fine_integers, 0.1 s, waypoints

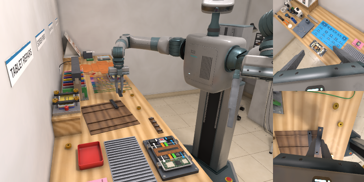R 428 -391 840, 0 0 -100, -94 34 0, 21. L 577 539 1103, 41 25 -88, 52 -85 0, 128. Base. Camera 1042 697 1361, -53 -76 -39, -82 57 1
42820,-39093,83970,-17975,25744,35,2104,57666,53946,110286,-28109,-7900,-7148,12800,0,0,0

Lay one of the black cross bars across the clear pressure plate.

38614,-46670,86605,-14150,28056,27,1220,57647,53867,110356,-28099,-7894,-7153,12800,-8,-27,4
